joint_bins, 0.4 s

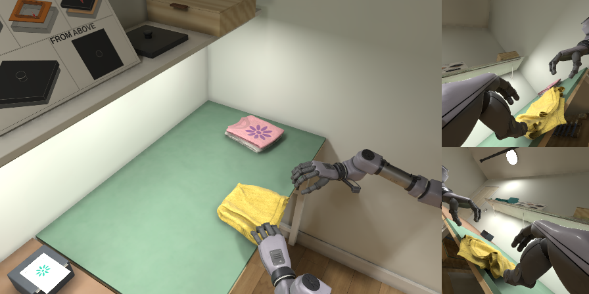R joints 0 12 104 89 -43 -71, 537 -132 75, 58 57 -58, 42 41 81, 46, tips 15 16 124, 23 77 125, 5 78 125, -14 78 122, -35 78 109. L joints 1 12 103 90 -44 -72, 539 130 74, 57 -58 -58, -41 42 -81, 46, tips 15 -17 125, 23 -77 125, 5 -78 125, -14 -78 122, -35 -78 109. Torso joints 494. Base. Camera 326 779 938, 40 -68 -61, -86 -51 1

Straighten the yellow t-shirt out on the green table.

127 133 94 198 126 58 117 128 129 128 128 126 128 128 128 128 128 128 128 128 127 128 127 132 94 193 125 60 118 128 127 128 128 128 128 128 129 128 128 129 128 128 128 128 128 128 128 128
